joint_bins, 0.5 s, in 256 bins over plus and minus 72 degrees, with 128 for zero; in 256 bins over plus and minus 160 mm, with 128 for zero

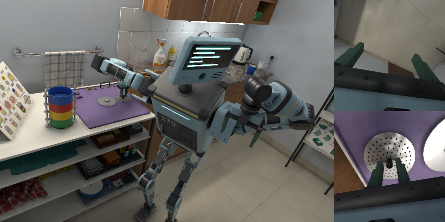R joints 150 71 81 110 -92 -67 -75, -152 -599 34, 0 0 -100, 95 -30 0, 28. L joints 30 123 40 113 -41 108 -137, 305 341 425, 0 0 -100, 0 100 0, 110. Torso joints 387. Base. Camera 1134 427 921, -78 -38 -50, -53 82 20

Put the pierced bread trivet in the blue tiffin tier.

128 128 129 128 128 129 128 0 128 128 128 128 128 128 128 255 128 128 128 128
